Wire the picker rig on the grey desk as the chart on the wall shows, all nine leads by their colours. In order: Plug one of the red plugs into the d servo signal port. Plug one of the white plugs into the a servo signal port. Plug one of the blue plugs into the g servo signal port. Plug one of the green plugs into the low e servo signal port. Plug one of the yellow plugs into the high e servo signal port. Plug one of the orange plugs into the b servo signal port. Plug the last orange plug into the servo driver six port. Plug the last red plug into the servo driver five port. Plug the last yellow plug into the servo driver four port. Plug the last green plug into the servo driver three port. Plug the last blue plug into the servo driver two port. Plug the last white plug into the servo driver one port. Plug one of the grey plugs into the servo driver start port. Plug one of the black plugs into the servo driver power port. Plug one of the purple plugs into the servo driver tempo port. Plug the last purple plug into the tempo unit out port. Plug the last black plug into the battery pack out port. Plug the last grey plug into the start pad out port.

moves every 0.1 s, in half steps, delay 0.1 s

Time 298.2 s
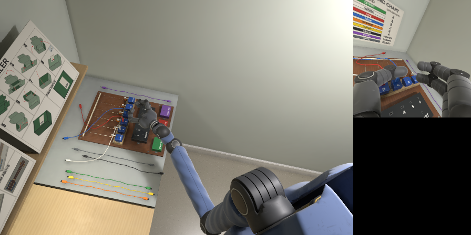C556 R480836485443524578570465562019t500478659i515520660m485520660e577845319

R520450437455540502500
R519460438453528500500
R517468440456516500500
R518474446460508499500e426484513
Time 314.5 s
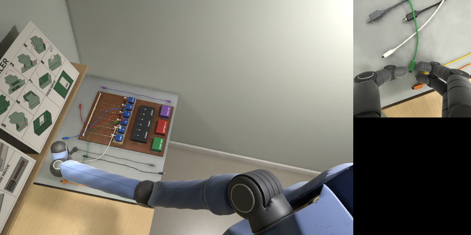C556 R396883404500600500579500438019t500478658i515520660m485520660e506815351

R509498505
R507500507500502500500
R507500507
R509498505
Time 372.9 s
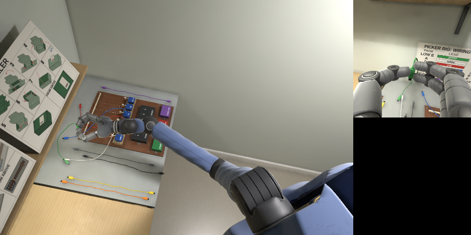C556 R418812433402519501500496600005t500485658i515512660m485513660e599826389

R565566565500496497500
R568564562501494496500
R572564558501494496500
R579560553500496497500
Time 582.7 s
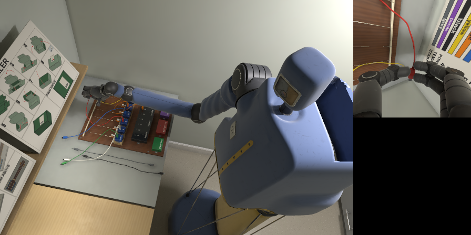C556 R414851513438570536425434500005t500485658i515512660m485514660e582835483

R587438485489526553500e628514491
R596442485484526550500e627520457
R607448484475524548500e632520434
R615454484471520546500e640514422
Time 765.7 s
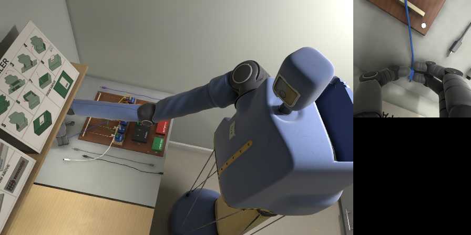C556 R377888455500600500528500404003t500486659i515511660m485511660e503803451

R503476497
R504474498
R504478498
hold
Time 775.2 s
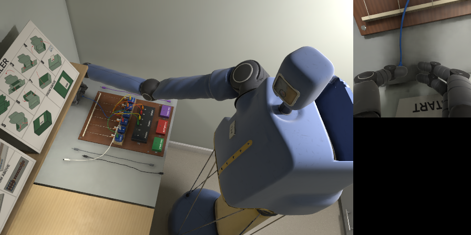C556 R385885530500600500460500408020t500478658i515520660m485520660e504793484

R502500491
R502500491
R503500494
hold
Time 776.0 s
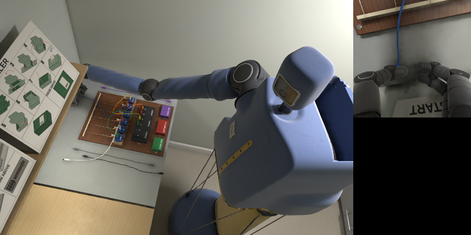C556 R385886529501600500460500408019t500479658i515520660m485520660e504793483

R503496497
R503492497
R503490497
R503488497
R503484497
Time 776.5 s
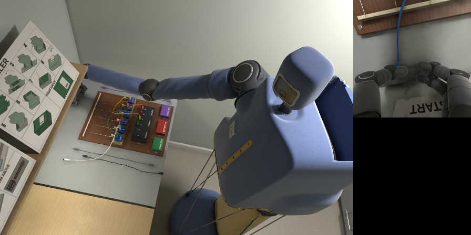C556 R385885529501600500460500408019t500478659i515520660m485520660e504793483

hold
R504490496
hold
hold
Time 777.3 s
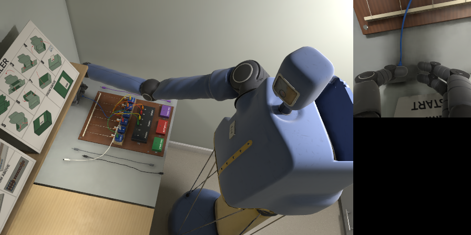C556 R387883532500600501467501406019t500478659i515520660m485520660e505794485

R520498529
R513502518500498500500
R507508507
R503508500
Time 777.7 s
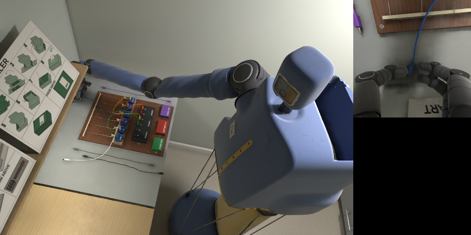C556 R389885536500600500470500405019t500478659i515520660m485520660e506793488

R504508498
R506508497
R504506498
R503500497
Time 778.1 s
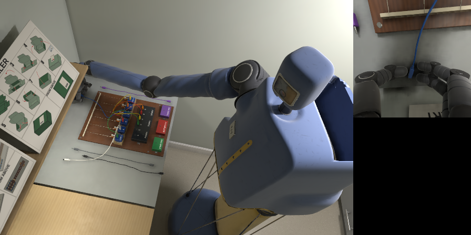C556 R389888537500600500470500405019t500478659i515520660m485520660e506792488

R503496497
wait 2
Rt500504500i500496500m500496500
Rt500505500i500495500m500495500
Rt500505500i500495500m500495500
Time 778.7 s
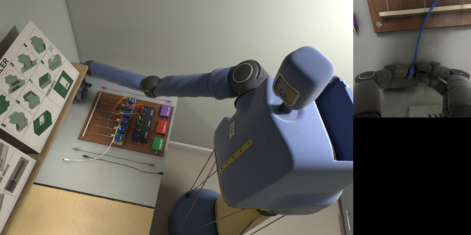C556 R389888537500600501470500405016t500480659i515519660m485519660e506792488

Rt500504500i500495500m500495500
Rt500503500i500495500m500495500
Rt500504500i500495500m500495500
Rt500499500i500499500m500498500
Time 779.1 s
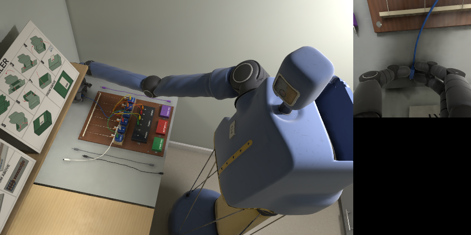C556 R389888537500600501470500405006t500485659i515513661m485513660e506792488

Rt500502498i500498499m500498499
Rt500504497i500496498m500496498
Rt500506497i500495498m500495498
Ri500495498
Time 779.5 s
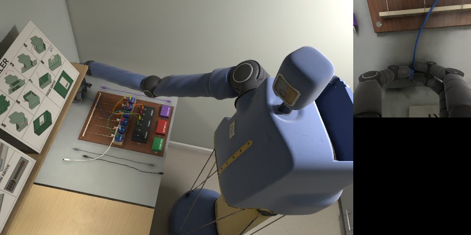C556 R389888537500600500470500405004t500485658i515512660m485512660e506792488

Rm500496498
hold
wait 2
R503490497
R504484498
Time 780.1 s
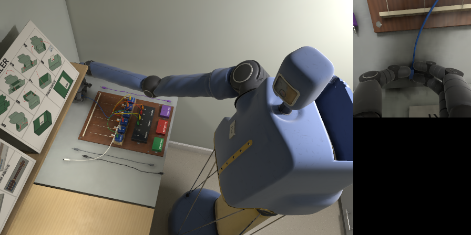C556 R389888537500600501470500405003t500486659i515511660m485511660e506792488

R505472507
R506460517500502500500
R509450538500512500500
R514448556500520500500
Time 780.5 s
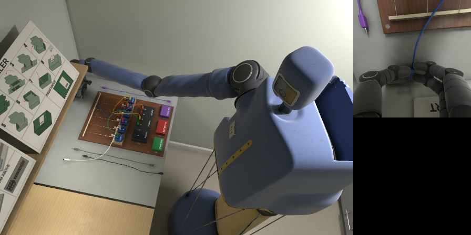C556 R390881541500600501466501406003t500486659i515511660m485511660e507792490

R515460569500516500500
R515480569e479444543
R512504555e476440541
R510522534e473442532
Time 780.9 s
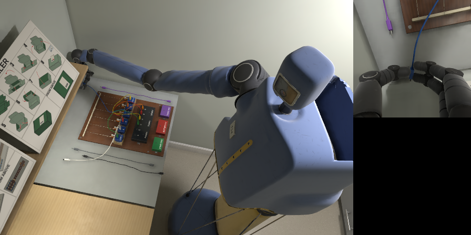C556 R392877556500600500460500408003t500486659i515511660m485511660e505785497

R509532514e473450521
R506532503e471452511
R505526494e470456505
R507516495e473458505
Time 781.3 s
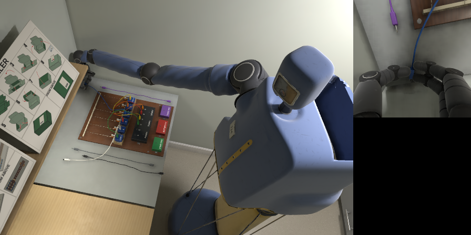C556 R392886558500600500460500408003t500486659i515511660m485511660e501778500

R507504495e478466504
R508498494e480474504
Rt500502498i500499498m500499498e485478502
Rt500497499i500504499m500505499e485478502
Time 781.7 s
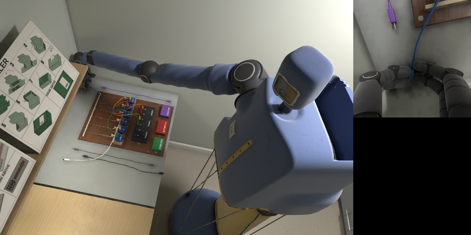C556 R392887558500600501460501408004t500485659i515512660m485512660e501777500

Rt500493501i500508500m500508500e483478501
Rt500493501i500508501m500508501
hold
Ri500502500m500502500
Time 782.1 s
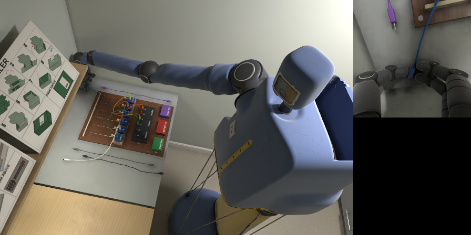C556 R392887558500600500460501408019t500479659i515520660m485520660e500777500

hold
hold
hold
Rt500501500
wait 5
R511492494
R512490492
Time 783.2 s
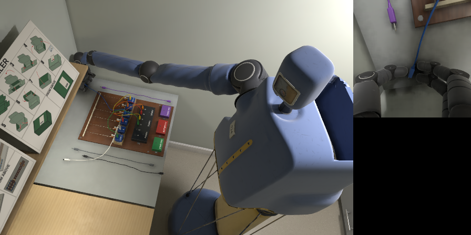C556 R392887558500600501460501408019t500479659i515520660m485520660e501778500

hold
hold
hold
R504486490499502499500
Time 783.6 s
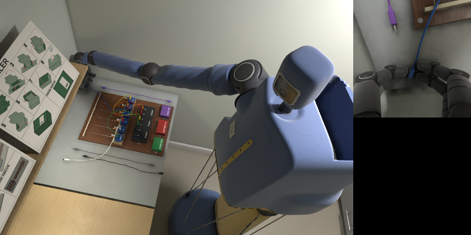C556 R393887558500600501460501408019t500479659i515520660m485520660e502779499

R502480489497506500500
R498476485499510501500
R496480483500514500500
R491484483500512500500
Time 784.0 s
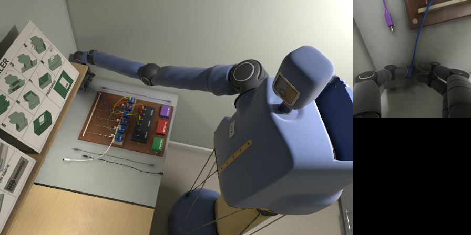C556 R391884556500600500454500411019t500479659i515520660m485520660e502780498

R492490485500510500500
R497496489
R502502491
R507500495
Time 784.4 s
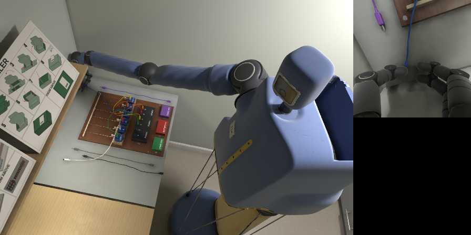C556 R389885555500600499450500414019t500479659i515520660m485520660e499776498

R507496495
R508496494
Rt500499500
R511496494
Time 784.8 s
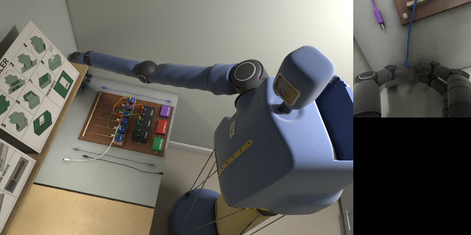C556 R389885555500600500450500414018t500479658i515520660m485520660e498775498

R513496498
R514494499t500498501
R516494501
R516496501
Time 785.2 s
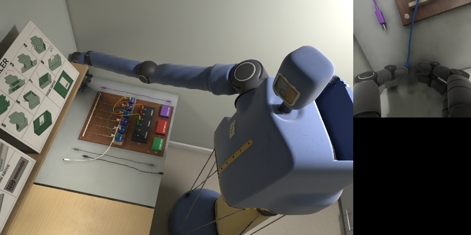C556 R390885556500600500450500413018t500479658i515520660m485520660e499776498

R514498502t500498502e489480506
R513498501
R513500501t500497503
R514502502
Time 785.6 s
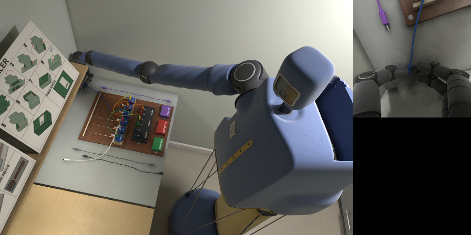C556 R391886557500600500450500413017t500480657i515520660m485520660e499777499

R516504501t500496504
R514504499
R511498500t500500501e492486500
R511490500t500501499e496494499
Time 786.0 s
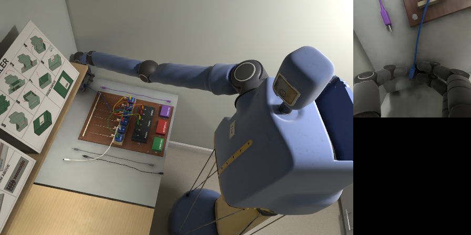C556 R392888559500600499450500414021t500477660i515520660m485520660e500776499

R515492495e497496497
Rt500501499e492486500
hold
hold
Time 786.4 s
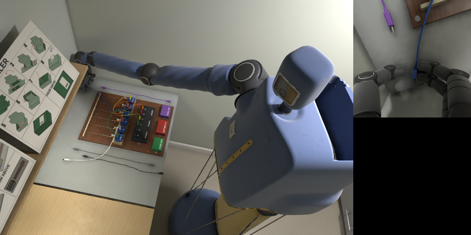C556 R393888559500600499450500414020t500478659i515520660m485520660e501779498

hold
hold
R505494488500496500500
R505496483500494500500
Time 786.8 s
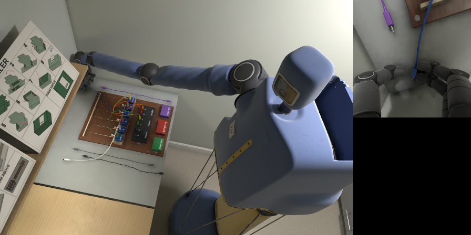C556 R393888559500600499451500413020t500478659i515520660m485520660e501779498

R505496486
hold
R508494494
hold
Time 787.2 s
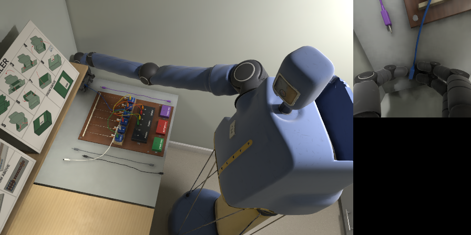C556 R392888558501600499452500412019t500478659i515520660m485520660e500778498

hold
Rt500504500i500496500m500496500
Rt500505500i500495500m500495500
Ri500495500
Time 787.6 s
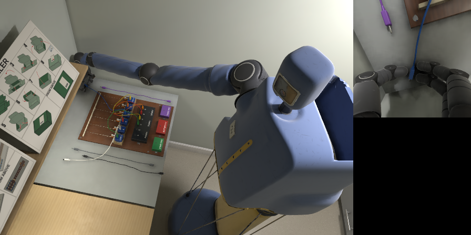C556 R392888558501600499452500412015t500480659i515518660m485518660e501779498

Rt500503500i500495500m500495500
Rt500503500i500495500m500495500
Rt500503500i500495500
Rt500501500i500495500m500495500
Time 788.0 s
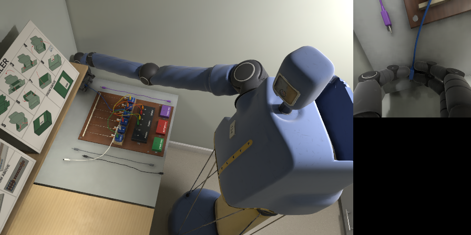C556 R392888558501600499452500412005t500484659i515512660m485512660e501779498

Ri500499499m500499499
Rt500503498i500497498m500498499
Rt500506497i500496498m500496498
hold
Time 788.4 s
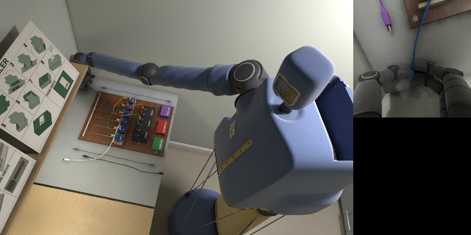C556 R392888558501600499452500412004t500485658i515511660m485511660e501779498

hold
R508492494i500496498
R508490494
R508486494
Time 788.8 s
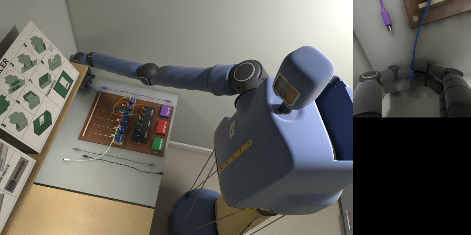C556 R393888558501600499452500412003t500485658i515511660m485511660e501779498

R505478494
R505472494
R505472494
R505474494
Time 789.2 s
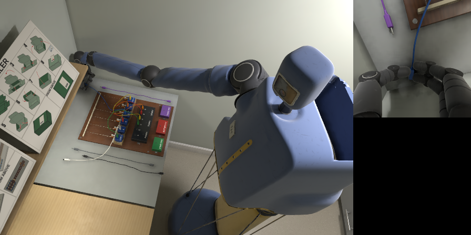C556 R393885558500600500452500412003t500485658i515511660m485511660e504783497

R504480496
hold
hold
hold
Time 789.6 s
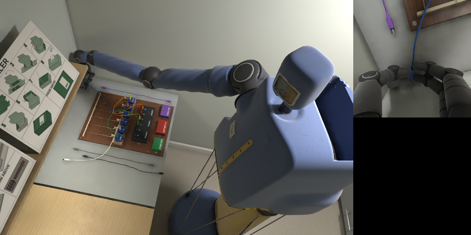C556 R393883558500600499452500412003t500485658i515511660m485511660e504784497

R504492496
hold
R503494497
R503494497
R503492497
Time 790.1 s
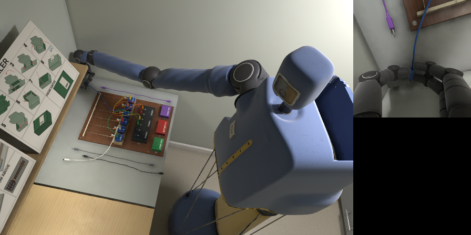C556 R393883558501600499452500412003t500485658i515511660m485511660e503783497

hold
hold
R507478493502500510500
R511460488504500517500i500495498e546564488
R518452484504502520500e556574481
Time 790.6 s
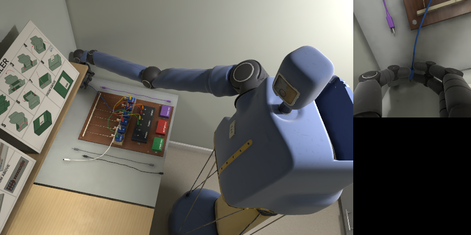C556 R393880558496600501452499412003t500485658i515511660m485511660e510792495

R518440481504504525500e556570475
R522436479503504530500m500495498e558568472
R526424475503506535500e559566465
R531414469503508541500e565570454
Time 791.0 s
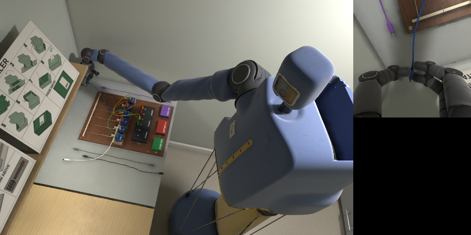C556 R396867554477597505450492413003t500485658i515511660m485511660e524810486

R535414465500508544500e564570439
R535418465500508544500e555562431
R531430466500508538500
R527442471500506533500
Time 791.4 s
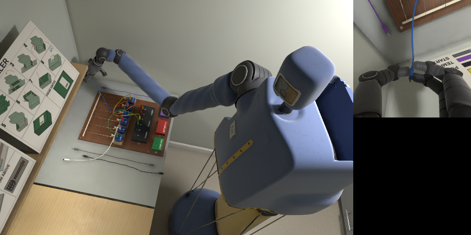C556 R402850548449585509450478416003t500485658i515511660m485511660e537824471

R522456476498504526500
R516468482499504518500
R511480488500504511500
R507488493
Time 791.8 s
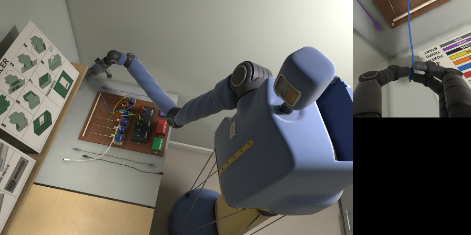C556 R406842544436576511451470418003t500485658i515511660m485511660e543829463

R504494496499500501500
hold
hold
B500502500
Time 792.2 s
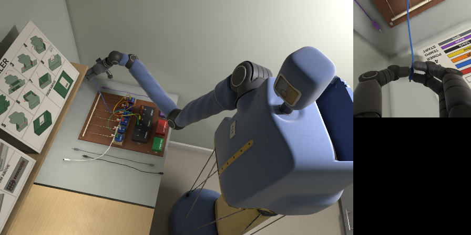C556 R406841543435575511451469419003t500485658i515511660m485511660e542829463

B501507498
B502515496
B503523495
B504531493
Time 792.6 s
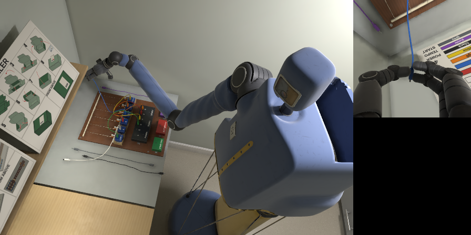C556 R407841541435575511450469419003t500485658i515511660m485511660e542829457

B505539491
B506546490
B507551489
B508557487
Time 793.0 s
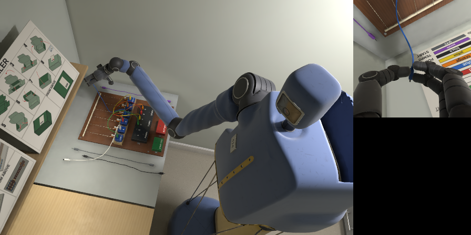C556 R410841528435575513448469420003t500485658i515511660m485511660e543829441

B508562486
B509566486
B510569485
B510571484
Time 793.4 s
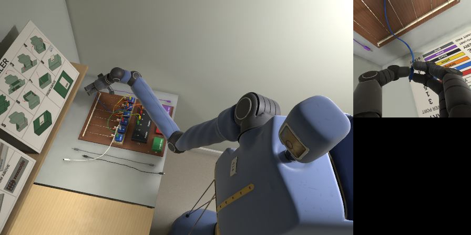C556 R414841510436575515445469422003t500485658i515511660m485511660e543829416

B510572484
B510572484
B510571484
B509569485
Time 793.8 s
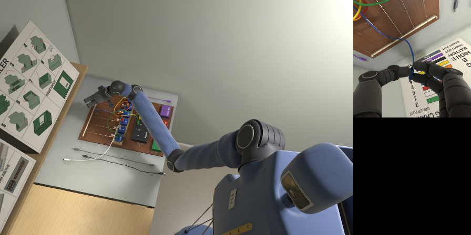C556 R418841489437575519441469425003t500485658i515511660m485511660e542829390

B509566485
B509563486
B508558487
B507553488
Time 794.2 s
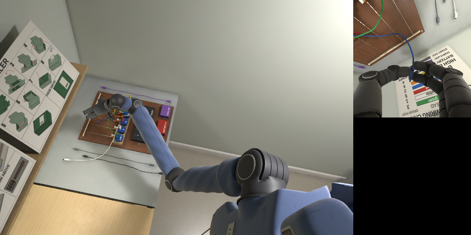C556 R420841470438575521438469428003t500485658i515511660m485511660e540829366

B506547489
B505540491
B504533493
B503525495
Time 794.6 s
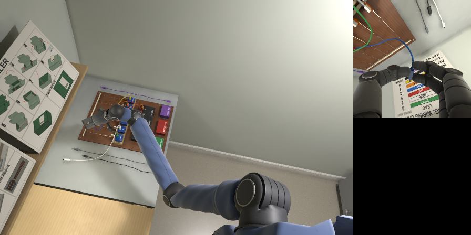C556 R421841457438575523436469430003t500485658i515511660m485511660e539829351

B503517496
B502509498
hold
hold
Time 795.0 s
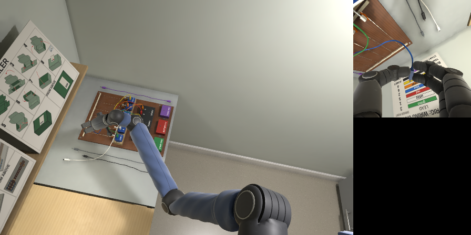C556 R421841453439575524435469430003t500485658i515511660m485511660e538829346

hold
hold
hold
hold
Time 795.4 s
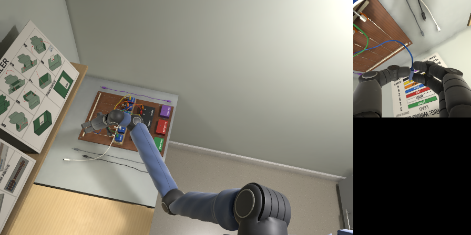C556 R422841453439575524435469430003t500485658i515511660m485511660e538829346

hold
hold
hold
hold
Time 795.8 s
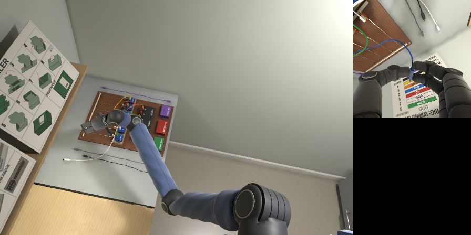C556 R422841453439575524435469430003t500485658i515511660m485511660e538829346

hold
hold
R510490501496510502500
R517486505489522503500
